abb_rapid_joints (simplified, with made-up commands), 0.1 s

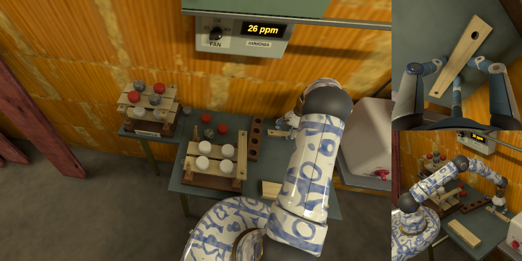R joints 3 59 -12 72 14 51 -28, 626 -94 816, -1 0 -100, 98 18 -1, 44, tips 0 -31 147, 26 16 146, -25 15 147. Torso joints 542. Base. Head 18 55. Camera 9 173 1556, 55 17 -82, 30 -95 0
MoveAbsJ [2.5,58.8,-12.1,72.2,13.6,50.8,-28.0], v10, fine, tool0;
g_MoveTo 44.5;
Set_thumb [0.0,-30.5,147.0];
Set_index [26.1,15.6,146.5];
Set_middle [-25.5,15.4,146.8];
Set_torso [542.0];
Set_base [0.0,0.0,0.0];
Set_head [17.7,55.0];

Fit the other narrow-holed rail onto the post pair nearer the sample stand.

MoveAbsJ [2.5,58.5,-12.1,72.3,13.6,51.0,-28.0], v20, fine, tool0;
g_MoveTo 25.4;
Set_thumb [0.0,-24.1,144.9];
Set_index [20.8,11.4,144.4];
Set_middle [-19.6,11.2,144.7];
